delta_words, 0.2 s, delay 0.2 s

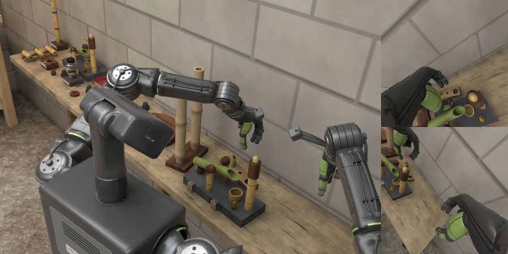R 364 660 798, -2 100 -3, 43 4 90, 46, tips 15 16 124, 24 77 125, 6 77 125, -10 40 66, -22 39 60. L 216 720 1065, 5 100 -4, -71 1 -71, 36, tips 15 -21 124, 24 -73 125, 6 -73 125, -10 -41 65, -21 -39 59. Base. Camera 971, 2 53 85, 100 -4 0

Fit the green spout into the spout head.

R right 0 close 1t500500500i500501500m500500500r500500500l500500500 L left 9 down 61 away 78 tipaway 1 ccw 4 tipleft 1t500500500i500500500m500500500r500501500l500500500 B500500500
